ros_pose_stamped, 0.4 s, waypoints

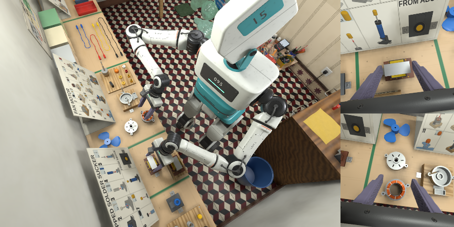R 425 -218 930, 42 -11 -90, -25 -97 0, 76. L 565 27 880, 41 -10 -91, -25 -97 0, 80. Camera 647 179 1887, -31 -27 -91, -74 67 6
right_pose: {position: {x: 0.4252, y: -0.2176, z: 0.9301}, orientation: {x: 0.967, y: -0.121, z: 0.221, w: 0.029}}
right_gripper: {position: 0.0756}
left_pose: {position: {x: 0.5648, y: 0.0272, z: 0.8797}, orientation: {x: 0.968, y: -0.125, z: 0.214, w: 0.026}}
left_gripper: {position: 0.0801}

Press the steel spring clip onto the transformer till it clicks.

right_pose: {position: {x: 0.4255, y: -0.2172, z: 0.9299}, orientation: {x: 0.967, y: -0.122, z: 0.223, w: 0.027}}
left_pose: {position: {x: 0.5404, y: 0.0336, z: 0.9419}, orientation: {x: 0.969, y: -0.121, z: 0.215, w: 0.028}}
left_gripper: {position: 0.0903}
